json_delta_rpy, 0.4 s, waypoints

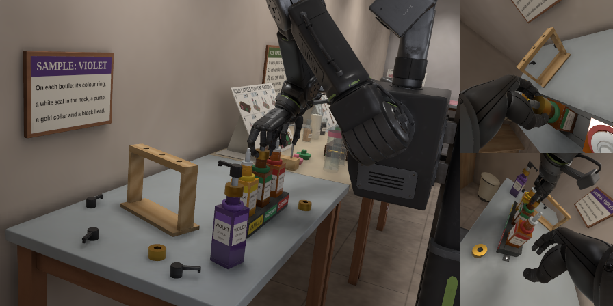R 363 -198 971, 0 0 -100, 41 91 0, 37, tips 13 15 104, 20 64 105, 5 64 105, -9 34 56, -18 33 50. L 363 3 976, -1 0 -100, -53 -85 0, 30, tips 14 -18 104, 20 -61 105, 5 -60 105, -8 -33 54, -18 -33 49. Base. Camera -52 1079 1249, 41 -88 -24, -89 -44 9

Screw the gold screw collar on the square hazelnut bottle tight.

{"right": {"position": {"x": 0.0, "y": 0.1, "z": -0.1}, "rotation": {"roll": -0.1, "pitch": 0.0, "yaw": 0.0}, "thumb": {"thumb_x": 0.1, "thumb_y": 0.4, "thumb_z": 0.0}, "index": {"index_x": 0.0, "index_y": 0.7, "index_z": -0.7}, "ring": {"ring_x": -0.1, "ring_y": 0.0, "ring_z": 0.1}, "little": {"little_x": 0.2, "little_y": 0.1, "little_z": 0.0}}, "left": {"position": {"x": 0.5, "y": -0.5, "z": 0.5}, "rotation": {"roll": -0.4, "pitch": -0.7, "yaw": -58.6}, "grip": 0.19, "thumb": {"thumb_x": -1.0, "thumb_y": -17.1, "thumb_z": -3.9}, "index": {"index_x": -1.0, "index_y": 10.0, "index_z": -2.0}, "middle": {"middle_x": 0.0, "middle_y": 8.0, "middle_z": -2.0}, "ring": {"ring_x": -0.1, "ring_y": -0.2, "ring_z": -3.5}, "little": {"little_x": 0.9, "little_y": 0.0, "little_z": -2.9}}, "base": {"forward": 0.1, "left": 0.3, "turn_left": 0.0}}
